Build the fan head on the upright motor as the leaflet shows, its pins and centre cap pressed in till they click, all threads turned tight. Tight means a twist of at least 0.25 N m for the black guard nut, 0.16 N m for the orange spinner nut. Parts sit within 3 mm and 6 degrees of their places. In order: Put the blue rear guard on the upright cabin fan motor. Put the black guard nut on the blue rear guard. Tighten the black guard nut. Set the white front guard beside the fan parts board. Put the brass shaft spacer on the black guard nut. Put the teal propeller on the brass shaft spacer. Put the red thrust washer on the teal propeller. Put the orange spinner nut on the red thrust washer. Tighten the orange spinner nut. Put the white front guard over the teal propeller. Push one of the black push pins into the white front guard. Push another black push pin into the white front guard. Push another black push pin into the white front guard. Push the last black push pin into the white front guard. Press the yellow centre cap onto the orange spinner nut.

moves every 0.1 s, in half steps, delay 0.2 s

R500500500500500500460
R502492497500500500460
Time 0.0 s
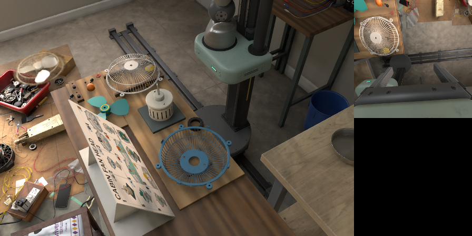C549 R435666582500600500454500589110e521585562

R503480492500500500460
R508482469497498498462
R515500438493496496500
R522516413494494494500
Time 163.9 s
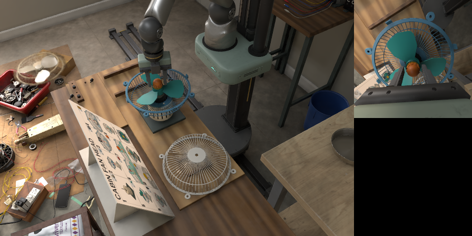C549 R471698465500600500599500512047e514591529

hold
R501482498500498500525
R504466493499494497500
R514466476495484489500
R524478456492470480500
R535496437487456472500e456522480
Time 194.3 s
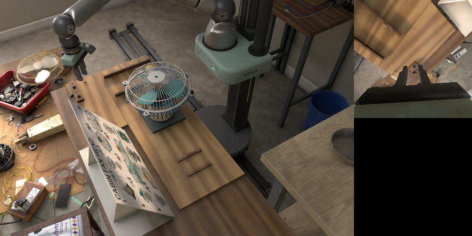C549 R389709490501600500472500404028e451643556

R466570511
R481562507e489540498
R492546502e492532502
R496532499
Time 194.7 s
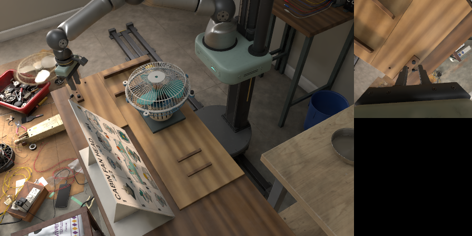C549 R381724493500600500472500404028e447654553

R500516500
hold
hold
hold
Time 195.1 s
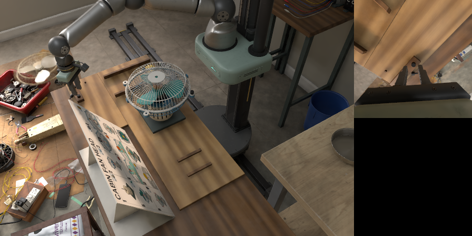C549 R381729493500600500472500404028e447656553

hold
R498512499
R497524498
R497528498
R498522499
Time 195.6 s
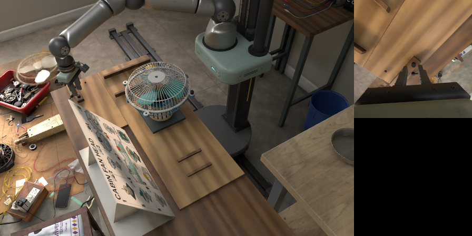C549 R380731493500600500472500404028e447658552

R500516500
R500512500
R500508500
hold
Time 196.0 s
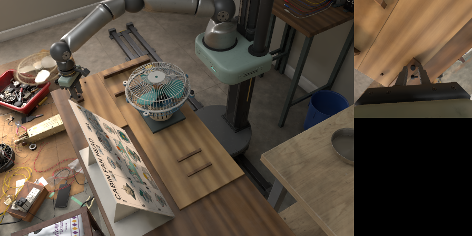C549 R380735492500600500472500404028e446659552

hold
hold
R500500500500500500472
hold
hold
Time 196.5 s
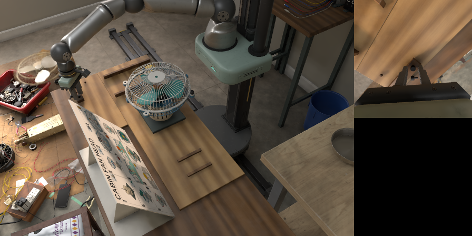C549 R380736492500600500472500404020e446660552

hold
R500488500
R500468500
R509448497
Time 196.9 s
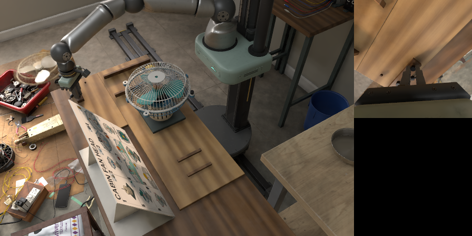C549 R380735492500600500472500404012e446659552

R527434492
R550432486
R572438478e519440529
R588444472e521442530
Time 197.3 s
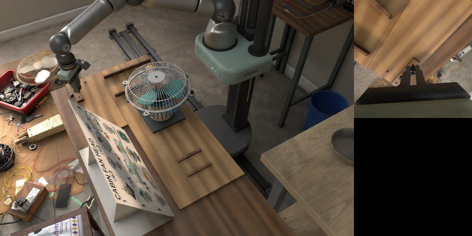C549 R386722491499600500472500404012e449649555

R591446472
R591448472
R591448472
R591446472
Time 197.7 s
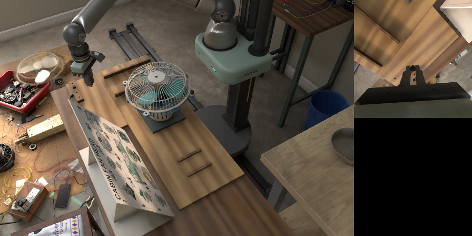C549 R405710485499600500472500404012e454636560

R591446472
R589448471e529456503
R589448471
R576460476
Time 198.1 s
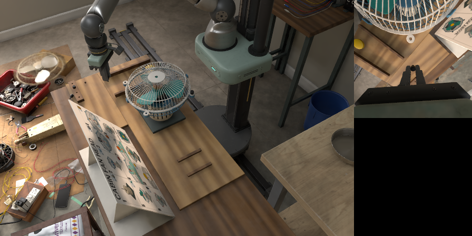C549 R425698479499600500472500404012e461624561

R555484482
R531506489
R513518494
R506518499
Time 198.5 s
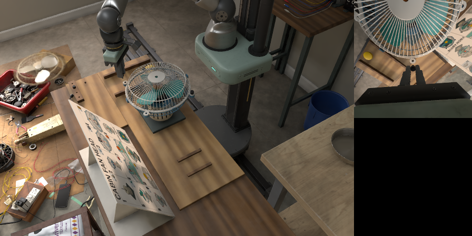C549 R438694475500600500472500404012e465619560

hold
hold
hold
hold
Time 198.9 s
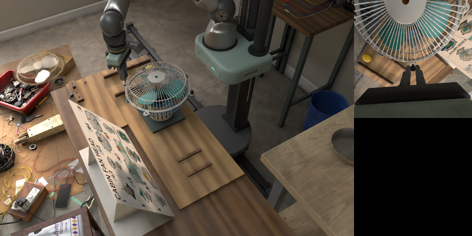C549 R439696475500600500472500404012e465619559

hold
R497504501
R494510501
R497510501
R500508500
R500508500
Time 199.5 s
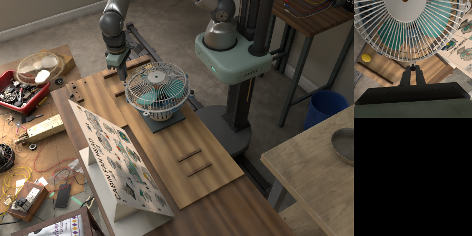C549 R438697475500600500472500404012e464620559

R500508500
hold
hold
R498508499
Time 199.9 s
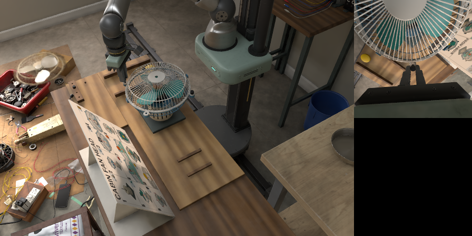C549 R438698475500600500472500404012e464620559

R498514499
R498518499
R498518499
R498522499
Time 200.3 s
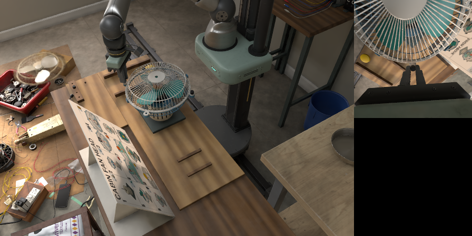C549 R438700475500600500472500404012e463620559

R498526499
R497520501
hold
hold
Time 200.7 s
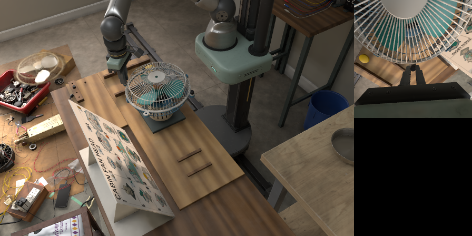C549 R438701475500600500472500404012e463621559

R497512501
R497508501e495508504
R497502501
R497498501
hold
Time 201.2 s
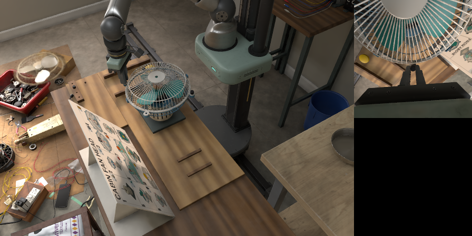C549 R438701475500600500472500404012e463621559

hold
R497498501499500502512
R498500499
R500502500500498500500
hold
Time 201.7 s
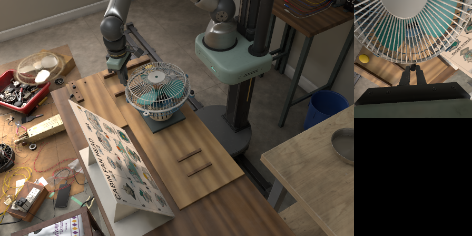C549 R438701475500600500472500404024e463621560

R500500500
hold
hold
hold
R496488502500504500504
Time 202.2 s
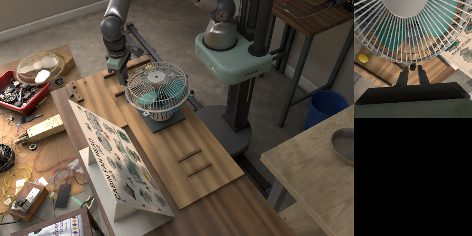C549 R438701475500600500473500404024e463621559

R488480507500510500500
R467496517500524500500
R443518527500538500500
R430532537500546500500
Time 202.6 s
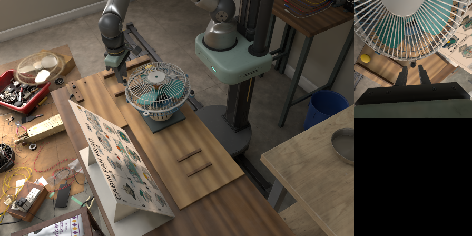C549 R435699477500600500464500407028e464620560

R426536539500552500500e483524508
R424538538500554500500
R422538537500552500500
R424538538500552500500
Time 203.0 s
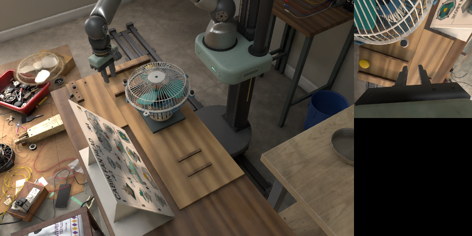C549 R419706485500600500432500427028e460625562

R424538538500552500500
R424538538502552501500
R424536538501552503500e479538496
R424536538499552502500
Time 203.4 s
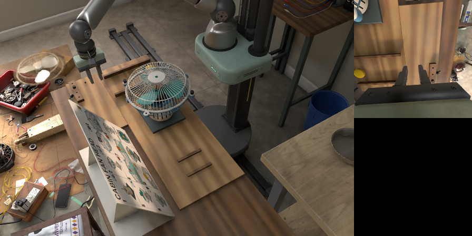C549 R402715493501600500409501459028e456632560

R425538541500552500500
R427536538502550501500
R431534536502548501500
R438530531500542500500
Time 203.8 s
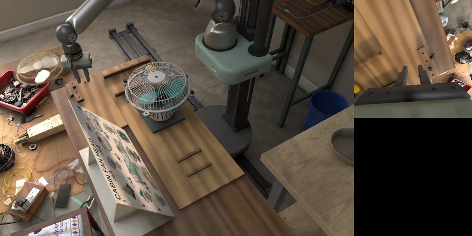C549 R385723501501600500400501497028e451642558

R450526524499534502500
R465518517501524503500
R478510512502516501500
R489506505500508500500
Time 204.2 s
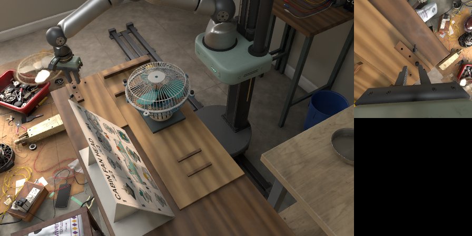C549 R374728507500600500403500524028e448650554

hold
hold
hold
hold
R498512499
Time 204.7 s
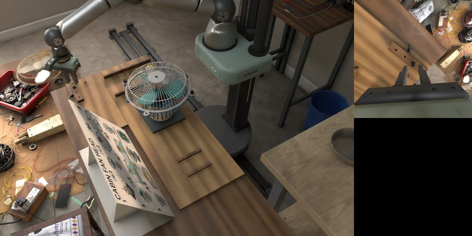C549 R373729508500600500404500527028e448652554

R497524498
R498526499
R501520498
R501518498
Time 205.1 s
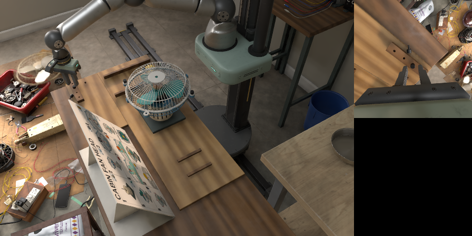C549 R372732507500600500404500527028e448653553

R500514500
R500506500
R500502500
hold
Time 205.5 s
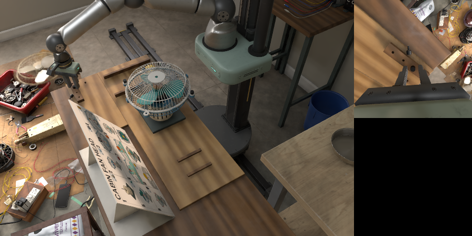C549 R372736507500600500404500527028e447655553

hold
R500500500500500500472
hold
hold
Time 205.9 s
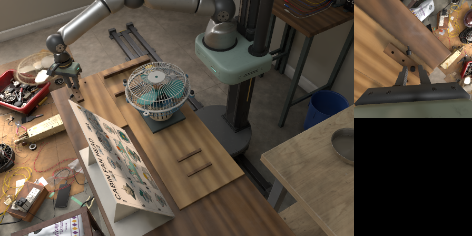C549 R372736507500600500404500527014e447655553

hold
R500496500
R502478501
R506460499e505480511
R528452497
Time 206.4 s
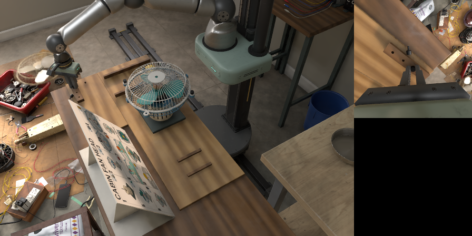C549 R372735507500600500404500527012e447654553

R555452496
R581454494
R595462491500500500500
R600462490
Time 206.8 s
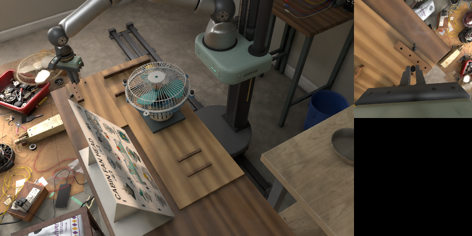C549 R381725507500600500404500527012e452640560

R600458490e546426528
R598452491e547432524
R593448490e550432519
R592444492e556432513
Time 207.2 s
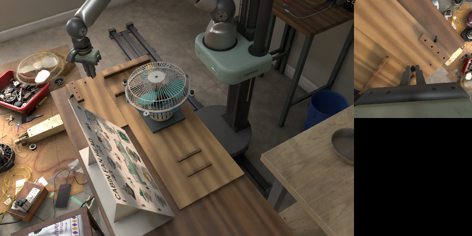C549 R402716505499600500404499527012e462623567

R590442491e560436511
R590440491
R592440489
R592442489
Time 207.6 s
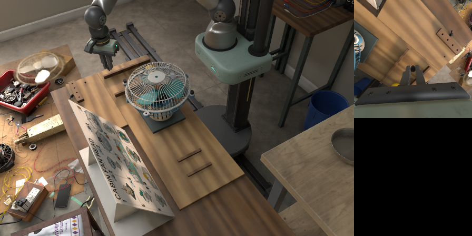C549 R420705503499600500404499527012e472611569

R590444491
R590450491e574454501
R593458490e575458499
R596476489e575462492
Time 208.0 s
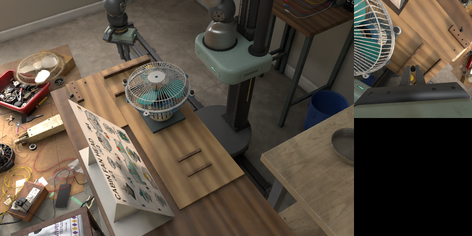C549 R443691501499600500404499527012e493596569

R599492489
R597508488
R594520488
R578528492
